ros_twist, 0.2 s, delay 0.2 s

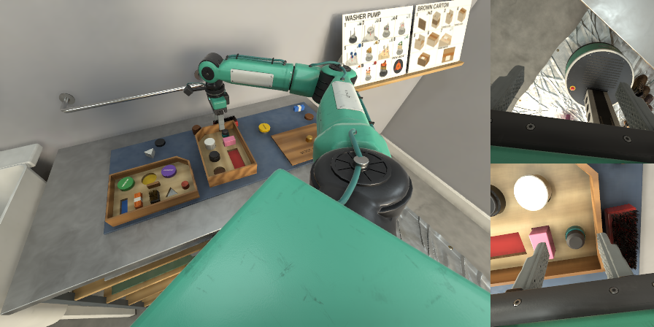R 565 -462 104, 0 1 -100, 87 -49 0, 58. L 447 306 345, 0 0 -100, 0 -100 0, 110. Base. Head -50 50. Camera 91 -69 566, 42 -48 -77, -76 -64 -1

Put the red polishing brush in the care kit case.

right_twist: {linear: {x: 0.021, y: -0.208, z: -0.010}, angular: {x: -0.01, y: -0.03, z: 0.05}}
right_gripper: {position: 0.058}
left_twist: {linear: {x: 0.000, y: 0.000, z: 0.000}, angular: {x: 0.00, y: 0.00, z: 0.00}}
left_gripper: {position: 0.110}
cmd_vel: {linear: {x: 0.000, y: 0.000}, angular: {z: 0.00}}
head: {pan: 0.00, tilt: 0.00}
